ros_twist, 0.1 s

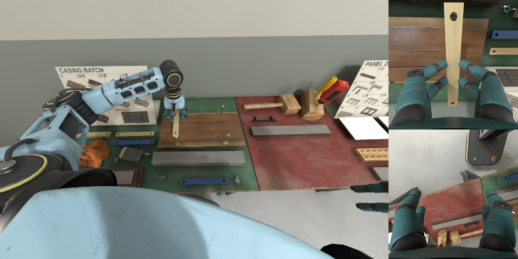R 245 -402 291, 0 0 -100, 0 100 0, 112, tips 19 -66 131, 19 66 131, -19 66 131, -19 -66 131. L 454 202 130, -5 3 -100, -31 95 4, 18, tips 19 17 130, 19 -17 130, -19 -17 130, -19 17 130. Base. Head 16 58. Camera 118 18 617, 51 15 -85, 27 -96 0

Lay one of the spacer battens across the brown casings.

right_twist: {linear: {x: 0.000, y: 0.000, z: 0.000}, angular: {x: 0.00, y: 0.00, z: 0.00}}
right_gripper: {position: 0.112}
right_thumb: {thumb_x: 0.000, thumb_y: 0.000, thumb_z: 0.000}
right_index: {index_x: 0.000, index_y: 0.000, index_z: 0.000}
right_middle: {middle_x: 0.000, middle_y: 0.000, middle_z: 0.000}
right_ring: {ring_x: 0.000, ring_y: 0.000, ring_z: 0.000}
left_twist: {linear: {x: 0.000, y: 0.005, z: -0.021}, angular: {x: 0.00, y: 0.00, z: 0.00}}
left_gripper: {position: 0.004}
left_thumb: {thumb_x: 0.000, thumb_y: 0.000, thumb_z: 0.000}
left_index: {index_x: 0.000, index_y: 0.000, index_z: 0.000}
left_middle: {middle_x: 0.000, middle_y: 0.000, middle_z: 0.000}
left_ring: {ring_x: 0.000, ring_y: 0.000, ring_z: 0.000}
cmd_vel: {linear: {x: 0.000, y: 0.000}, angular: {z: 0.00}}
head: {pan: 0.00, tilt: 0.00}
